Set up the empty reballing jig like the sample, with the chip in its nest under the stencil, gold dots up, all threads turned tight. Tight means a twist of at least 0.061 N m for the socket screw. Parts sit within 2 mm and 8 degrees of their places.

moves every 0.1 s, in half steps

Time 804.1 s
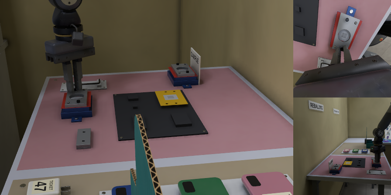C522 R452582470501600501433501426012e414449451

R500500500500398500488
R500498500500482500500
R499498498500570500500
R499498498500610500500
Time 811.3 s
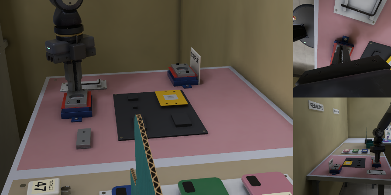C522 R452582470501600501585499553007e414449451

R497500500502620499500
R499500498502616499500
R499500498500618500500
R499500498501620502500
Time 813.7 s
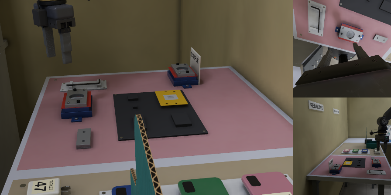C522 R445560467501600501564500423070e392440441

hold
hold
hold
hold
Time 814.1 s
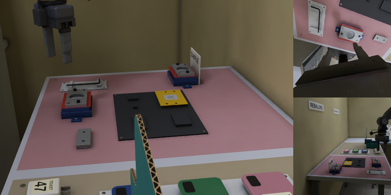C522 R445560467501600501564500423070e393440441

hold
hold
hold
hold
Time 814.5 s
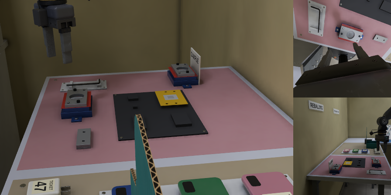C522 R445560467501600501564500423070e393440441

done
